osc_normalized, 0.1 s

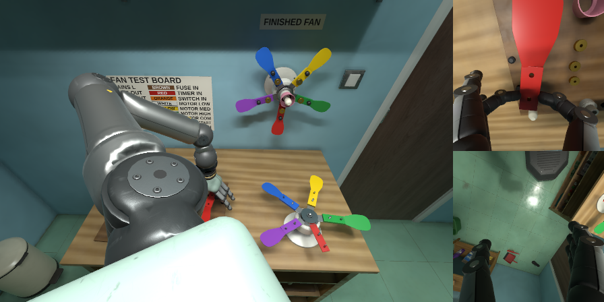R 520 -270 454, 0 0 -100, 0 100 0, 126, tips 0 -75 145, 23 74 147, 0 74 147, -23 74 147. L 242 524 98, 4 -2 -100, -73 69 -4, 24, tips 0 23 128, 23 -82 144, 0 -19 130, -23 -81 144. Base. Head 64 42. Camera 88 76 786, 33 66 -67, 90 -44 0

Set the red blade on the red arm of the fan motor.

[0.002, 0.000, -0.001, 0.000, 0.000, 0.000, -1.00, 0.000, 0.000, 0.000, 0.000, 0.000, 0.000, 0.000, 0.000, 0.000, 0.000, 0.000, 0.000, 0.148, -0.068, 0.048, -0.002, 0.006, 0.029, 0.84, 0.000, 0.000, 0.000, 0.000, 0.000, 0.000, 0.000, 0.000, 0.000, 0.000, 0.000, 0.000, 0.000, 0.000, 0.000, 0.000, 0.000]
